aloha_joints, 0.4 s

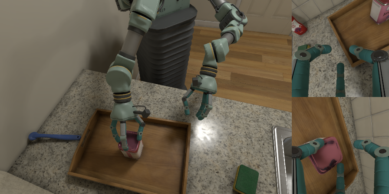R joints 120 0 138 91 104 31 143, 642 -489 160, 60 -28 -75, -1 -94 34, 68, tips 0 -46 147, 34 20 146, -36 21 147. L joints 76 -4 -72 65 -143 59 -78, 667 -215 159, 52 -59 -62, -69 -72 11, 44, tips 0 30 147, 26 -15 146, -27 -15 147. Torso joints 432. Camera 878 -477 730, -54 19 -82, 44 89 -8
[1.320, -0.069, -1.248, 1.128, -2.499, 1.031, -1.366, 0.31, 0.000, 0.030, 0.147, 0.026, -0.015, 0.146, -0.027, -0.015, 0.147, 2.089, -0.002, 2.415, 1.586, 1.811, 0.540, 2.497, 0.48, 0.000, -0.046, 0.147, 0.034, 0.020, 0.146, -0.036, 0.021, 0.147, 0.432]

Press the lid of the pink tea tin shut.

[1.321, -0.068, -1.248, 1.128, -2.499, 1.032, -1.366, 0.31, 0.000, 0.031, 0.147, 0.027, -0.015, 0.146, -0.027, -0.015, 0.147, 2.050, 0.022, 2.325, 1.494, 1.494, 0.767, 2.566, 0.22, 0.000, -0.026, 0.143, 0.013, 0.008, 0.140, -0.013, 0.008, 0.140, 0.432]
